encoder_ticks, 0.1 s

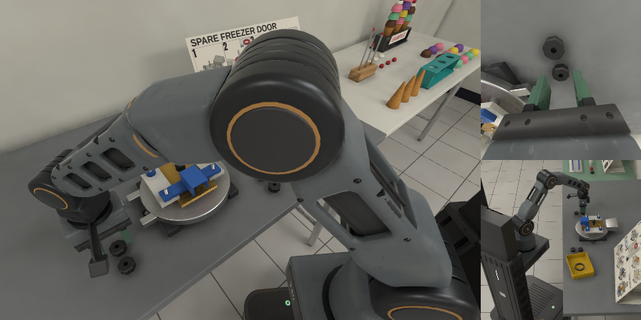R joints 18 36 91 0 53 40, 540 -152 51, 1 0 -100, 85 53 1, 40. Torso joints 456. Base. Camera 311 108 529, -8 -70 -71, -100 9 2
2249,2455,3086,2052,2648,2502,40,456,0,0,2048

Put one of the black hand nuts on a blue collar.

2250,2467,3085,2052,2637,2506,40,456,0,0,2048
